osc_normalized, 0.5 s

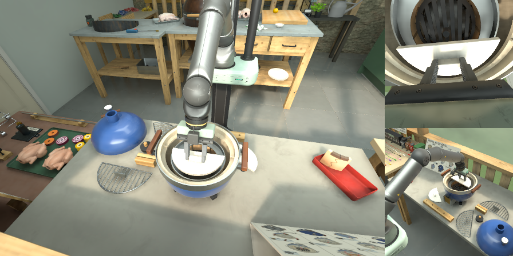R 759 7 174, 26 1 -97, 0 100 1, 44. Base. Camera 1109 106 644, -70 -21 -68, -25 97 -4

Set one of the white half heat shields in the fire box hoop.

[-0.003, -0.005, -0.100, 0.000, 0.000, 0.000, 0.39, 0.000, 0.000, 0.000]
